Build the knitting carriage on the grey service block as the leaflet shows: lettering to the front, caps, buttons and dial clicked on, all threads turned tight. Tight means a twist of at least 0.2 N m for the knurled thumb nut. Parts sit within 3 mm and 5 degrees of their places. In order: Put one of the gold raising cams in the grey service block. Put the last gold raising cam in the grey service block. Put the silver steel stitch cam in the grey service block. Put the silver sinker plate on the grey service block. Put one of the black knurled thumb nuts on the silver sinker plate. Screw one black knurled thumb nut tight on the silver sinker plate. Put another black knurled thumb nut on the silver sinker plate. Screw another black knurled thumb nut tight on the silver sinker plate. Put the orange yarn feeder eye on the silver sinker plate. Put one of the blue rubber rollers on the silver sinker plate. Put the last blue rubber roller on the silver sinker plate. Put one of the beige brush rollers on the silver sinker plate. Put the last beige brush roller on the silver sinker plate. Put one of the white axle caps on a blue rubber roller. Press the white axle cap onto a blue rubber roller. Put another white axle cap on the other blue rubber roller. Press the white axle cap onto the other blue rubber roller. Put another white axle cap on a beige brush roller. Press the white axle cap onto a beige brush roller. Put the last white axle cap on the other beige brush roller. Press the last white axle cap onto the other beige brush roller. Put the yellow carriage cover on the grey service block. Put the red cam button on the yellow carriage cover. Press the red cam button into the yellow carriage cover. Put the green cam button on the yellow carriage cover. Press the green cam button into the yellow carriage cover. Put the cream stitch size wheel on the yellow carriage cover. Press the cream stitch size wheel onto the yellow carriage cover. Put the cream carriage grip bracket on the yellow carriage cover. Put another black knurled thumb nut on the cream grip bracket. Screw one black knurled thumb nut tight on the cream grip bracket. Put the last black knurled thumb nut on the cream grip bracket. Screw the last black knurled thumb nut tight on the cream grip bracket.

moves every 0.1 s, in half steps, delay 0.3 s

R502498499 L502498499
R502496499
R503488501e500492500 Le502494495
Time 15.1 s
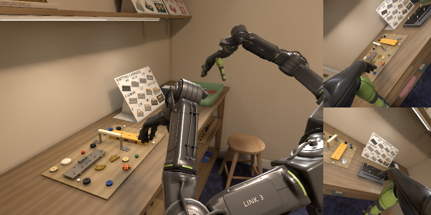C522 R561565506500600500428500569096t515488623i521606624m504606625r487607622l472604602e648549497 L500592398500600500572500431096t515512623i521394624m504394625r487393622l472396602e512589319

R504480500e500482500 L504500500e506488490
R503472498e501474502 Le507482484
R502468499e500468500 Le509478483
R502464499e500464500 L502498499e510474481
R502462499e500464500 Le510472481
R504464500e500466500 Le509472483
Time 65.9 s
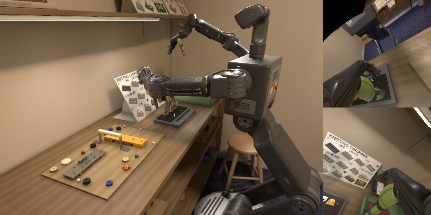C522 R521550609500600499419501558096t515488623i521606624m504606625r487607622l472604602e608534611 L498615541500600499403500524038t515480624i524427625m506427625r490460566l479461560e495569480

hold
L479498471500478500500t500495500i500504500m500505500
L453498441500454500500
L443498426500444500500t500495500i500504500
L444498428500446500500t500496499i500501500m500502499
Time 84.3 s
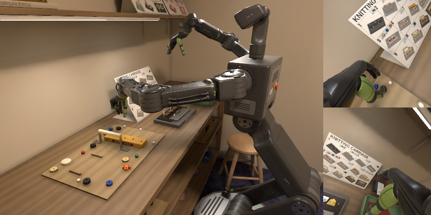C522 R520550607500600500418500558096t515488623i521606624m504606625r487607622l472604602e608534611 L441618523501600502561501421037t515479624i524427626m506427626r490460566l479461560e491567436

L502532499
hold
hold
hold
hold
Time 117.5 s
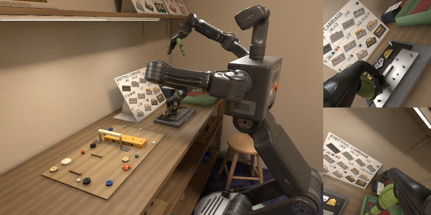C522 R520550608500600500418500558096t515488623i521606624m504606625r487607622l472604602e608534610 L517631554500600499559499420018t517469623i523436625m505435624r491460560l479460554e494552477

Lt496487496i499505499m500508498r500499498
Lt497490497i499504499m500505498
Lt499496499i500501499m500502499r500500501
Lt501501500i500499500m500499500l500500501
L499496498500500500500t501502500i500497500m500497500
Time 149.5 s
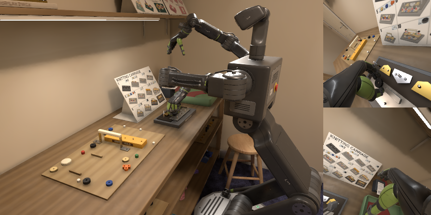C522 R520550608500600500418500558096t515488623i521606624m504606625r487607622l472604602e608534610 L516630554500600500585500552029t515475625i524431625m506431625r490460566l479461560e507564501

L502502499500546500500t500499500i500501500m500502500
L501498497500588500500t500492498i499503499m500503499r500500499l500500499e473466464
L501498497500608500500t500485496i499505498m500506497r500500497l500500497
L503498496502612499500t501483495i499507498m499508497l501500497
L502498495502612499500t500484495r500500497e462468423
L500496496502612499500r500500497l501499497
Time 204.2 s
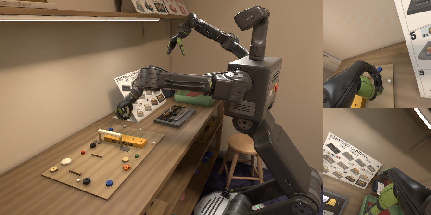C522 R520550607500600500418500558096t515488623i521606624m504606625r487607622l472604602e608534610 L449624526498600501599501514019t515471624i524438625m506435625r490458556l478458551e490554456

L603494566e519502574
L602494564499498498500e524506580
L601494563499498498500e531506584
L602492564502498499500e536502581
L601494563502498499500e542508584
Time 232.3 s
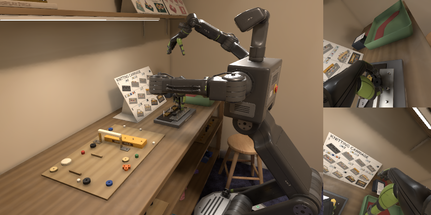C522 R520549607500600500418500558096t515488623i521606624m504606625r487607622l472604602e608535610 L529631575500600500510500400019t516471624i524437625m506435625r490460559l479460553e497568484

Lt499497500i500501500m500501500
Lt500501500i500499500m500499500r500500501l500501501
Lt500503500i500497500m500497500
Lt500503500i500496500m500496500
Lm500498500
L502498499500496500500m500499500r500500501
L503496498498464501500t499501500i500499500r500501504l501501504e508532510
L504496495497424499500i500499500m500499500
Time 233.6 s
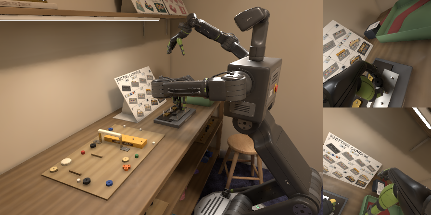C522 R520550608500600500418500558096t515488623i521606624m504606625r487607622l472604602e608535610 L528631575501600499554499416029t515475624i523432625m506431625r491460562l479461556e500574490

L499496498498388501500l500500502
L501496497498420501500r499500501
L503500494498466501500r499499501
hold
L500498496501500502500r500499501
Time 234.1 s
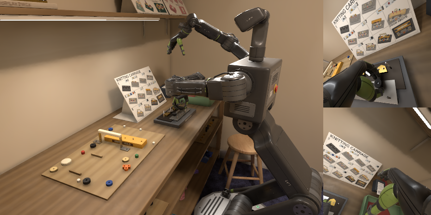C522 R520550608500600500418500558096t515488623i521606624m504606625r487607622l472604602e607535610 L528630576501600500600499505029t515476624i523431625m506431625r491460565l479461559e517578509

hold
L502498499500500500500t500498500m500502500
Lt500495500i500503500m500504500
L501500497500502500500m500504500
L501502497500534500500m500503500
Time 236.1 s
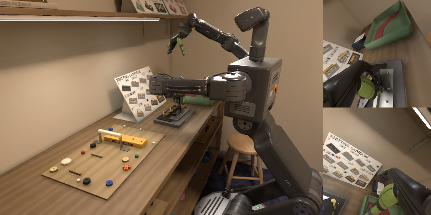C522 R521550608500600500418500558096t515488623i521606624m504606625r487607622l472604602e608535610 L529631575500600500509500400019t517470624i523437624m506436625r490459558l478459552e497568484

Lt500503500i500496500m500497500
Li500497500m500497500
hold
Li500501500
hold
L501498497500478500500e505518509
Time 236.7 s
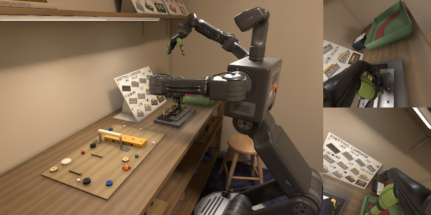C522 R520550608500600500418500558096t515488623i521606624m504606625r487607622l472604602e608535610 L528631576500600500510500400026t518474624i523433625m506432625r490460558l478460553e497568484

L501496497497434499500e516532528
L503496498497402499500
L503494501501390502500t499501499i500499500r500500502l501500502
L500496500501390502500t499501500l501501502
L500498500499386503500t498501500i500498501r500499504l501502503e563520580
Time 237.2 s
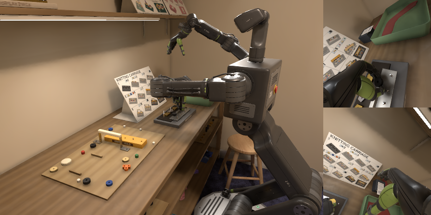C522 R520550608500600500418500558096t515488623i521606624m504606625r487607622l472604602e607536610 L528631575501600499541499409026t518474624i523434625m506432625r490460558l478460553e498571486

L499498498499388503500i500498501r500500504l500501503e570510580
L501498497499386503500m500499500r500500504l500500502e572508572
L500498496498408501500t499501500l500500502
L503498496498454501500r500500502
Ll500500502
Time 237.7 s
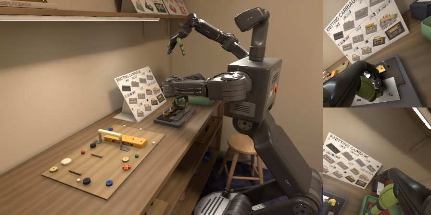C522 R520550608500600500418500558096t515488623i521606624m504606625r487607622l472604602e608535610 L528630576500600501599500489028t516475624i523432625m506431625r490460563l479462557e512577505

Li500499500
L498498497500500500500
hold
Lr500500501
hold
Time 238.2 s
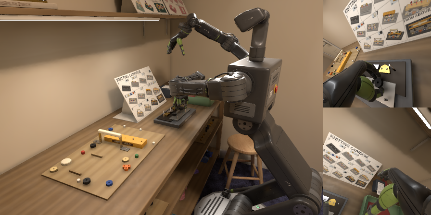C522 R520550607500600500418500558096t515488623i521606624m504606625r487607622l472604602e607535610 L528631575500600500598500520030t515476624i523431626m506431625r491460565l478462559e520579512

L499498498
hold
hold
hold
Lt500495500i500505500m500504501
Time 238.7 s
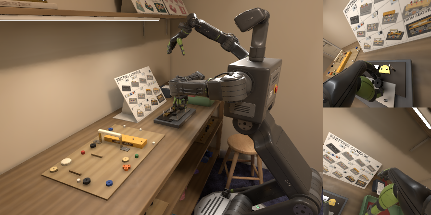C522 R520550608500600500418500558096t515488623i521606624m504606625r487607622l472604602e607535610 L528631576500600500598500521030t515476624i523431626m506431625r491460566l478462559e520579512

L501500497500508500500
L503500496500546500500m500504500
L500500496502588499500t500493498i500503499m500502498r500500499l500499500e443482452
L500498496502608499500t501485496i499506498m500505497r500500497l501499498
L500498496500614500500e431470426
L499498494500612500500t499483495i499506498m500506498r500500497l501499497
L499498494502610499500t498483494i499506498r500500497
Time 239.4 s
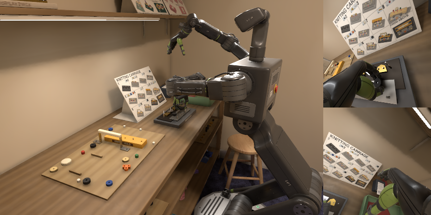C522 R521550608500600500418500558096t515488623i521606624m504606625r487607622l472604602e607535610 L528631576500600500599500487022t516472624i523436625m506435625r491460566l478461559e514577507

L498498497502608499500t497482494i499509498m500508498l500500498e457484428
L496496497502602499500t497484495r499500497l500500498e470472446
L496496497503568501500t496485496i499508498r499500497l500500498e482472469
L495496498503528501500t496487496i499506498m500506498l500499498
L496496500502506499500t495490497i500504499m500504499r500499497l500499498
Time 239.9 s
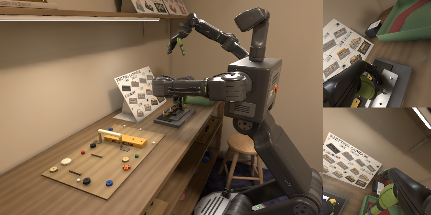C522 R520549608500600500418500558096t515488623i521606624m504606625r487607622l472604602e607535610 L529631575500600499539499408018t519469624i523437625m506435624r491460562l479460556e499571488

Lt495493498i500502499m500502499l500499498
Lt495495499m500501500
Lt499497500i500501500m500501500r500500501l501500500
Lt501500500i499500500m500500499l500501501
Lt501502500i499497500m500498500r500501501
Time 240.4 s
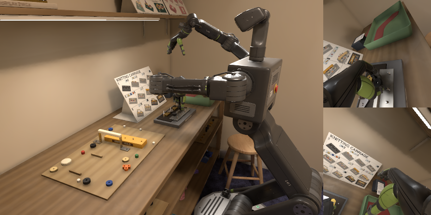C522 R521550608500600500418500558096t515488623i521606624m504606625r487607622l472604602e608535610 L529631576500600500509500400019t517471624i524438625m506436625r490459558l478459552e497568484

L496498497t500503499i499496500m500496500l500500501
Li500497500
Lm500499500
Li500499500r500500501l500500501
L503498498500496500500t498501500i500498500m500499500r500500502l500500502
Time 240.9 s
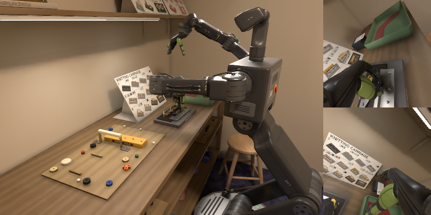C522 R520550608500600500418500558096t515488623i521606624m504606625r487607622l472604602e607535610 L528631576500600500509500400025t518474625i523435625m506433625r490460558l478460553e497568484

L503496498498464501500m500499500r500499504e507524512
L503496496498424501500i501498500r500499504
L501496497500398500500t498500500r500500504l500500502
L500494500500388500500r500501503
L500498500500388500500r500500502
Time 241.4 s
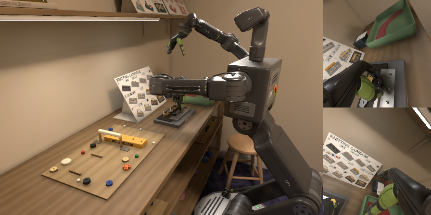C522 R520550608500600500418500558096t515488623i521606624m504606625r487607622l472604602e608535610 L528631576500600500520500402029t517475624i523432625m506431625r490460561l478459555e497569485

L500498500499388503500r500500502l500500502e565520580
L499498498499386503500l501502503e572508579
L499496498499388503500
L500498496498420501500l501501501
L502500495498466501500
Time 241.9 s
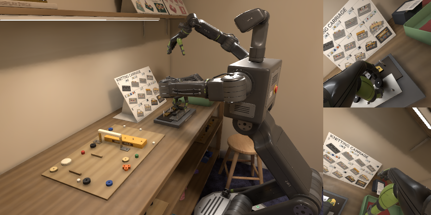C522 R520550608500600500418500558096t515488623i521606624m504606625r487607622l472604602e607535610 L528631576501600500593499464029t515475624i524431625m506431625r490460565l478459557e509577502

hold
hold
L501498497t500499500i500502500m500502500
L502500499500508500500t500496500i500504500m500504500
L502500499500546500500i500504500e469484478
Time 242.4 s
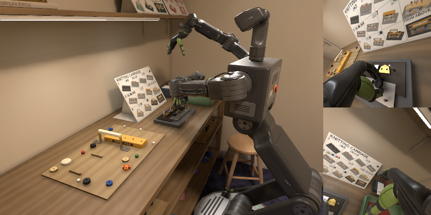C522 R520550608500600500418500558096t515488623i521606624m504606625r487607622l472604602e607535610 L528631575500600500598500521030t515476624i524431625m506431625r490460566l479461559e520579512

L501500497502588499500i500503500m500503500
L501498493502608499500t501495499i499502499m500502499
L501498493500612500500t501481495i498508498m500508497r500500497l500500498e435474429
L502498495500614500500t503469488i498514495m499513494
L501496497500612500500r500500497l501500497e448480424
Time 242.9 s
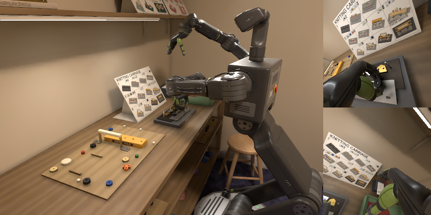C522 R521550608500600500418500558096t515488623i521606624m504606625r487607622l472604602e607535610 L528631576500600500599500487024t515473624i524435625m506435625r490460566l479461559e514577507

L499496498502608499500t501473490i499514496m499514495r500500497
L499496498502602499500t499478492i498512497m500512496r500500497l501499498e469474444
L497494499503568498500t498481494i498509498m501509497r500500497l500500498e482472469
L497496499503526498500t497485495i498506498m501507497r500500497l500500498
L497496499502506499500t496490497i499504498m501505498l500500498
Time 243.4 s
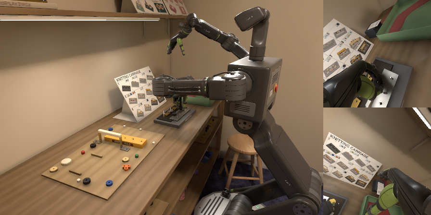C522 R520550608500600500418500558096t515488623i521606624m504606625r487607622l472604602e608535610 L529631575500600499540499408017t518469624i524437624m505436624r490460563l479461556e499571488

Lt496493498i500502499m500503499r500499497l500499498
Lt496495499i500502500m500502500l500499498
Lt497496499i500502500
L499496498t499498500i500501500m500501500r500500501l500501500
Lt501500500i500499500m500500499l500501501
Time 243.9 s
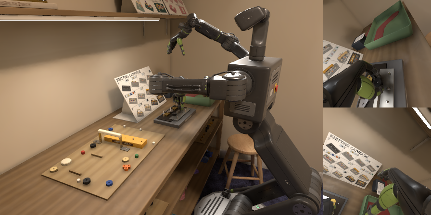C522 R521550608500600500418500558096t515488623i521606624m504606625r487607622l472604602e608535610 L528631575500600500509500400020t516471624i523437625m506436625r491460559l479460553e497568484

Lt501502500i500497500m500497500r500501501
Lt500503499i499496499m500496499
Lm500497500
Li500499500
Lt499501500r500500502l500500502
L501498497500498500500i500499501l501501503
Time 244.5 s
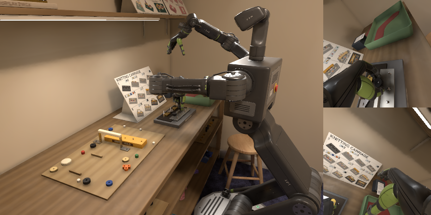C522 R520550608500600500418500558096t515488623i521606624m504606625r487607622l472604602e608535610 L528631576500600500510500400025t517474624i524434625m506433625r491460559l478460553e497568484

L503498496498464501500m500499500r499499505l500500505e507524512
L503496496498422501500
L502496499500398500500r500499503
L501494502501388502500t499500500r500500502l500500502
L500498500499388503500r500500502e556518581
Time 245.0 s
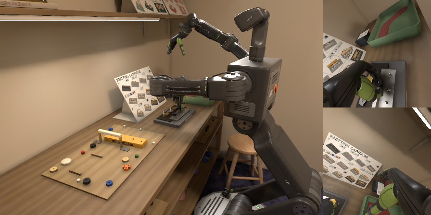C522 R520550608500600500418500558096t515488623i521606624m504606625r487607622l472604602e608535610 L528631575500600499528499404029t516476624i523432625m506431625r490460562l479461557e497569485

L500498500498388501500i501499500l501500501
L499496498498388501500r500500501e571516577
L500498496499388503500e574514571
L500498496499420503500
L503498496500464500500
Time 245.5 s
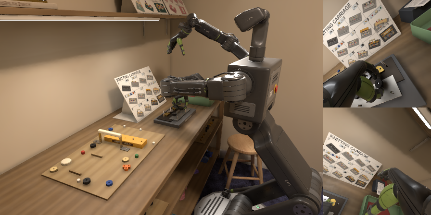C522 R521550608500600500418500558096t515488623i521606624m504606625r487607622l472604602e608535610 L528631576501600500597499474030t515476624i524431625m506431625r490460566l479461559e509576502

hold
hold
L501500497t500499500i500503500m500502500
L501502497498508501500t500496500i500505500m500504500
L501502497500548500500
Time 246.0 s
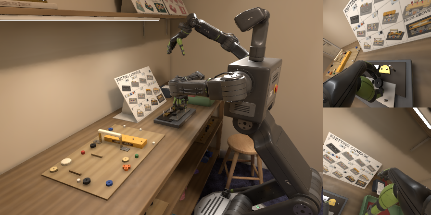C522 R520550608500600500418500558096t515488623i521606624m504606625r487607622l472604602e607535610 L528630575500600500598500521030t515476624i524431625m506431625r490460566l479461559e520579512

L501498497502588499500m500503500e440476451
L502496495500608500500i499501500m500501500
L502498495500612500500t501489497i499506498m500504498r500500498l500500499e435474429
L503498496502612499500t502478493i498511496m500509496r500500497l500500497
L501496497502612499500t502475492i498513496m500511496e447482422
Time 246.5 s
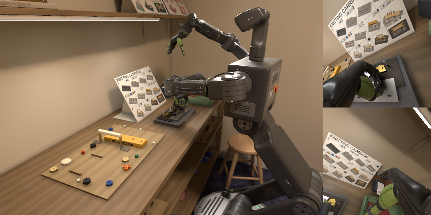C522 R521550608500600500418500558096t515488623i521606624m504606625r487607622l472604602e607535610 L528631576500600500597500477023t515473624i524435625m506435625r490460566l479461559e514576507

L501496497502610499500t501477492r500500497
L501496497502602499500t501479493r500500497l501499498e469474444
L499496498503568498500t500482494i499511497m500508497l501499498e482472469
L500494500503528498500t499486496i499509498m500506498r500500497l501499498
Lt499489497i499507498m500504498l500500498
